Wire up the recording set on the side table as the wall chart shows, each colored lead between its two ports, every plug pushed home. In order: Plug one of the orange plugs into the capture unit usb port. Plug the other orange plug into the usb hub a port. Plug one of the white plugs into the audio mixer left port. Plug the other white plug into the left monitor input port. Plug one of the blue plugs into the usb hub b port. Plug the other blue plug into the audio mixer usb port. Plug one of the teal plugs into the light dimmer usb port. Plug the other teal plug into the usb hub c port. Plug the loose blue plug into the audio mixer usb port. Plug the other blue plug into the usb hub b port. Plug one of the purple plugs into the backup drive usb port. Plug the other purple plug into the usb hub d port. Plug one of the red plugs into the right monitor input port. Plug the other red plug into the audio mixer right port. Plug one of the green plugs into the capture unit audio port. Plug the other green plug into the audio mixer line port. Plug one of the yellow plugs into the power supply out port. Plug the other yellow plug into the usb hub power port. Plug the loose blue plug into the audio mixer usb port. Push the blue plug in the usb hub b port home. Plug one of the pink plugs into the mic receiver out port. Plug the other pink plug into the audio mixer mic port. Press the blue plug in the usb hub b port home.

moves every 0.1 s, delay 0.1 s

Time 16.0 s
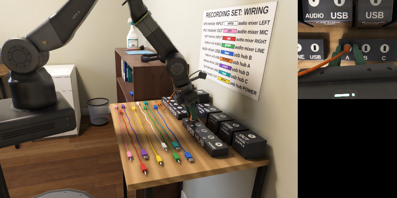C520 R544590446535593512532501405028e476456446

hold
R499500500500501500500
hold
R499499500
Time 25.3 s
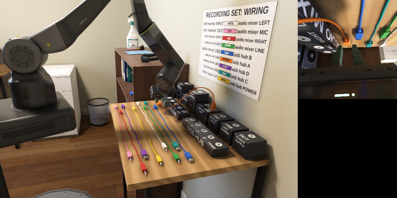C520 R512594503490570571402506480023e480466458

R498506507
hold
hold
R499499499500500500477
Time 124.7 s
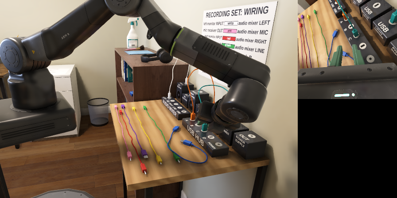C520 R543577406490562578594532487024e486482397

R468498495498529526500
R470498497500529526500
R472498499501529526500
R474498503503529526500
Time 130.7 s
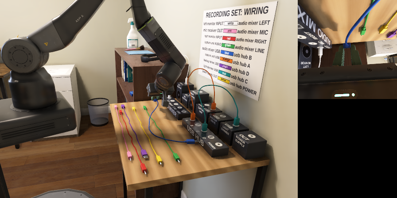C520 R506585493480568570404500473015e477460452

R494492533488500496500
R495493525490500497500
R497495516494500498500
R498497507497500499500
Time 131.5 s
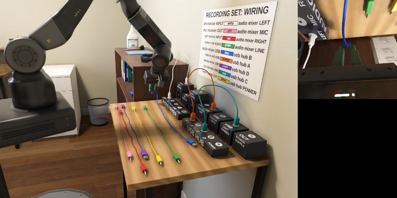C520 R503582509485582555404500473015e466452467

hold
R499492499499500499500
R500484497496500499500
R502475489490500497500
R506472477485500496500
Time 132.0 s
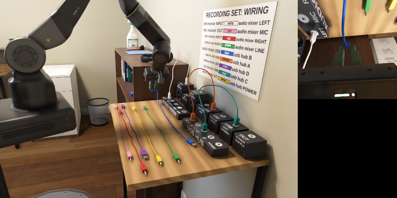C520 R504577508485584552404500474015e463450466

R510478460478500494500
R515487447472500492500
R522493441468500491500
R530496441467500490500
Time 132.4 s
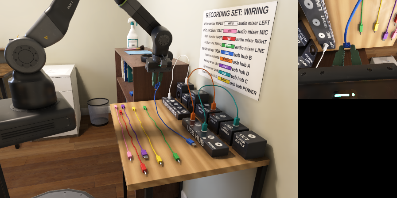C520 R509569490494598521404500474015e454441464

R540501449466500490500
R547506461467500490500
R548511477473500492500
R543516490480500494500
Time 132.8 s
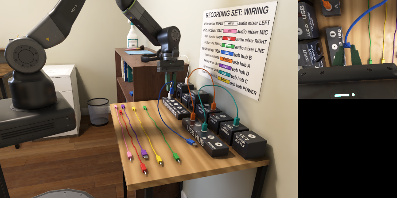C520 R526570471506597475403499474015e459446468

R530525497487500496500
R517532499493499497500
R507529499
R502521499
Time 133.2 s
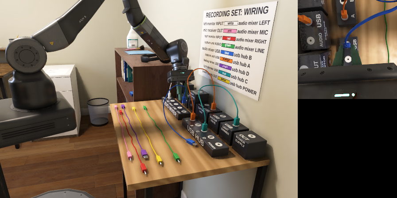C520 R538581469511591459404500474015e469461475

R500511500
hold
hold
hold
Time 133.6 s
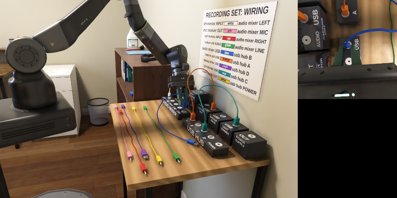C520 R538586469511591459404500473015e472465476

hold
R499500499
R498502499
R498503499
R499504500
R499504500
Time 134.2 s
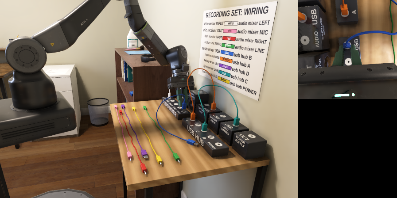C520 R538587469511591460404500473015e472465476

R499505500
R499505500500500500500
R499506500
R499506500
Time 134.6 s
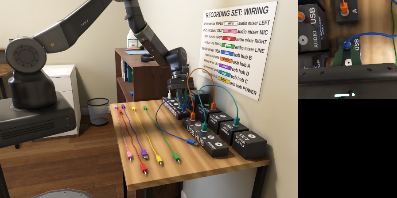C520 R538589469511590459404500474015e473467477

R499508500
R499509500
R499509500
R499509500
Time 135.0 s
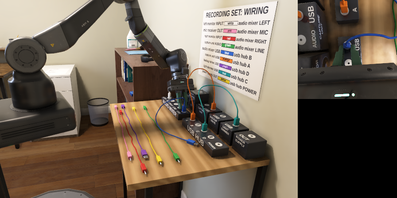C520 R538590469511590458404500474015e474468477

R499511500
R499500500501500500500
hold
hold
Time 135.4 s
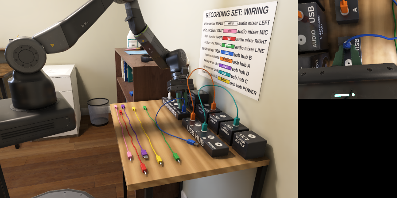C520 R538590469512590458404500474015e474468478

hold
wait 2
R499500500501500501514
R499500500501500501512
hold
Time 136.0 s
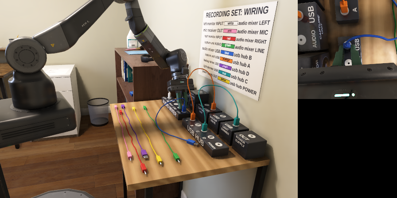C520 R538590469511590459404500474015e474468477

hold
R498496501
R497490503
R494481507500500500497
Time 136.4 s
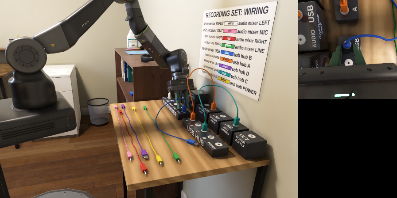C520 R538590469511591459404500474027e473467477

R491469512500499500500
R487463513499495501500
R482468508498488503500
R477479500497480506500
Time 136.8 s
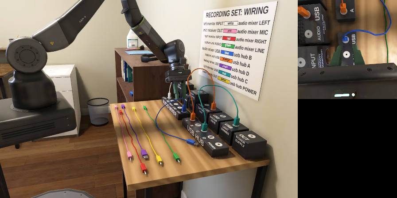C520 R534578474512590459404499471024e467460477

R471488493495472509500
R467493489493466511500
R465494487492463512500
R465494486491462512500
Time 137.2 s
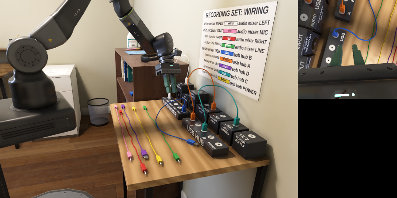C520 R523572472517589458424485437024e458450476

R467495484490463512500
R472497481490463513500
R479499477489463513500
R485500473488464512500
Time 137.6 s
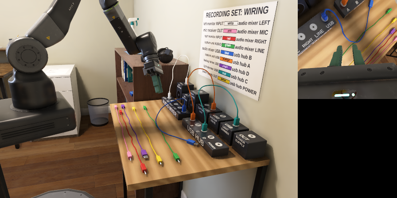C520 R510570465525587458473464411024e450442472

R491502470487464512500
R494503469486464513500
R495504468486465513500
R496504467485465513500
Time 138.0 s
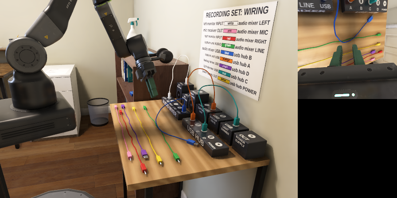C520 R505571453532584457529448420024e450440466

R496504467484465512500
R498504469484465512500
R502505470483466513500
R509506472482466513500
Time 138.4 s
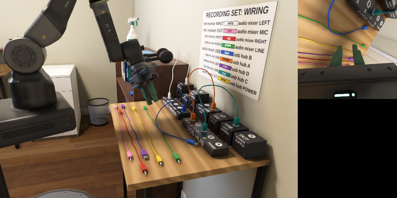C520 R504573440539581456572444460024e455440456

R516508474482466513500
R523510477481467512500
R530511479480467512500
R534512480479468513500
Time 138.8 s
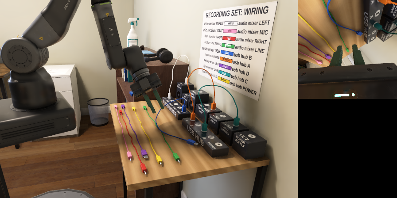C520 R510577428546577456589457515024e464444445

R534511481479469512500
R530512484481472511500
R523512488484477509500
R515512494487483507500
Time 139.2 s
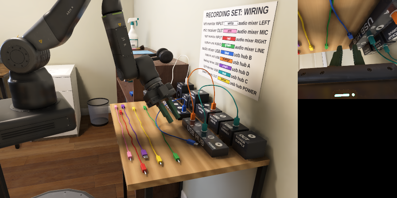C520 R525582420552573455576485563024e473452436

R508510498492489504500
R503506501496494502500
hold
R499499501499499500500
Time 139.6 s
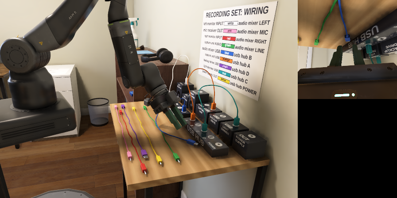C520 R530587418554571455564500577024e478457434

hold
hold
R502504497
R507510493
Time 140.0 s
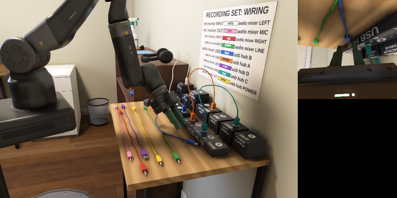C520 R530587419555571455563500578024e478457434

R512516489
R515520487
R514518489
R510512492
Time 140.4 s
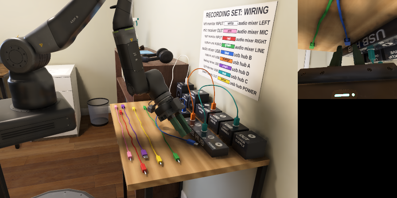C520 R535594414554571455563500578024e483464430

R504505497
hold
hold
R499499500500500500476
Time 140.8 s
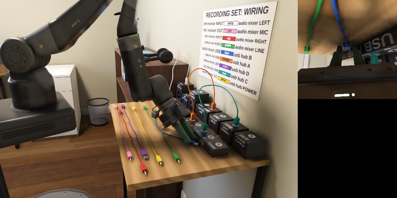C520 R537597412555571455563500578024e485468429

hold
hold
hold
hold
hold
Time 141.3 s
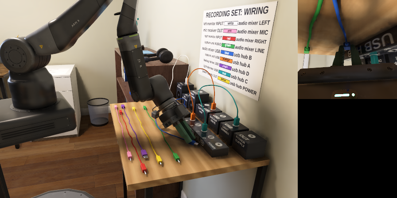C520 R538597412554571455563500577015e485468428

hold
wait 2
R497494496500500502500
R494488490500501504500
R491479481499503509500
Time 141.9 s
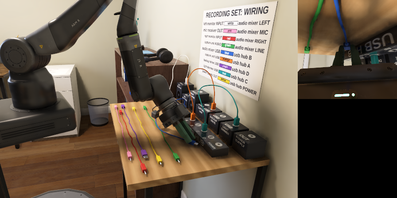C520 R537597412554572455563501578015e484467428

R489472474498505513500
R490473476501506513500
R492480481504506512500
R494483484506506512500
